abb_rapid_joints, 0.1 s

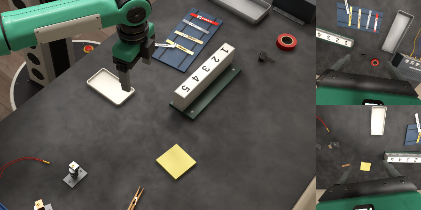R joints 112 63 -101 114 -81 91 -133, 527 -329 232, 8 0 -100, -6 100 -1, 88. L joints 95 30 -81 89 94 -102 60, 628 126 247, 0 0 -100, 0 100 0, 110. Torso joints 585. Camera 904 -920 1061, -28 52 -81, 85 52 4
T_ROB_R: MoveAbsJ [111.9,63.2,-101.5,113.9,-81.3,90.8,-133.4], vmax, fine, tool0;
T_ROB_R: g_MoveTo 88.0;
T_ROB_L: MoveAbsJ [95.4,29.7,-81.1,88.8,94.4,-101.6,60.0], vmax, fine, tool0;
T_ROB_L: g_MoveTo 110.0;
Set_torso [584.6];

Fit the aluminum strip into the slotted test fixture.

T_ROB_R: MoveAbsJ [111.3,61.1,-102.7,121.2,-83.9,85.7,-126.6], vmax, fine, tool0;
T_ROB_R: g_MoveTo 82.0;
